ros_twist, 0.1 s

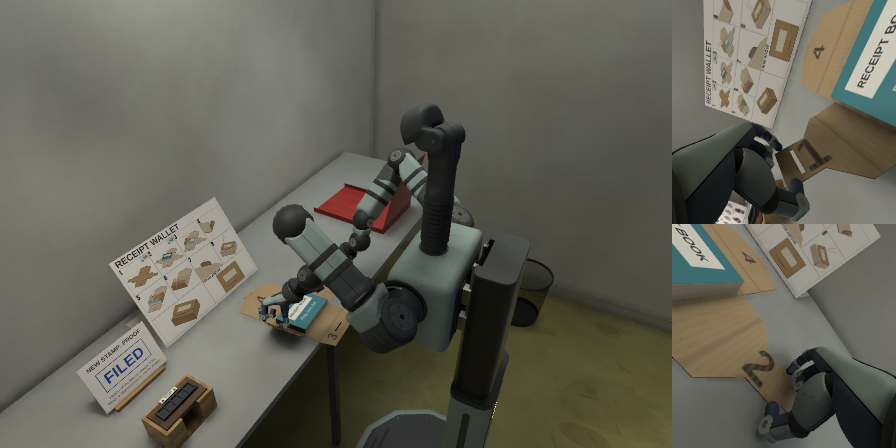R 462 -203 -1, 2 -1 -100, 100 6 2, 28, tips 13 13 91, 13 69 92, 5 38 53, -8 37 47. L 444 162 98, -2 43 -90, -100 -7 -1, 28, tips 13 -12 92, 14 -67 92, 5 -38 54, -8 -36 48. Base. Camera -199 867 1061, 43 -71 -56, -87 -50 -3

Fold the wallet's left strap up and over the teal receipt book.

right_twist: {linear: {x: -0.001, y: -0.006, z: -0.001}, angular: {x: 0.00, y: 0.00, z: 0.00}}
right_gripper: {position: 0.013}
right_thumb: {thumb_x: 0.000, thumb_y: 0.000, thumb_z: 0.000}
right_index: {index_x: 0.000, index_y: 0.000, index_z: 0.000}
right_middle: {middle_x: 0.000, middle_y: 0.000, middle_z: 0.000}
right_ring: {ring_x: 0.000, ring_y: 0.000, ring_z: 0.000}
left_twist: {linear: {x: -0.004, y: -0.023, z: 0.018}, angular: {x: 0.11, y: -0.01, z: 0.01}}
left_gripper: {position: 0.013}
left_thumb: {thumb_x: 0.000, thumb_y: 0.000, thumb_z: 0.000}
left_index: {index_x: 0.000, index_y: 0.000, index_z: 0.000}
left_middle: {middle_x: 0.000, middle_y: 0.000, middle_z: 0.000}
left_ring: {ring_x: 0.000, ring_y: 0.000, ring_z: 0.000}
cmd_vel: {linear: {x: 0.000, y: 0.000}, angular: {z: 0.00}}
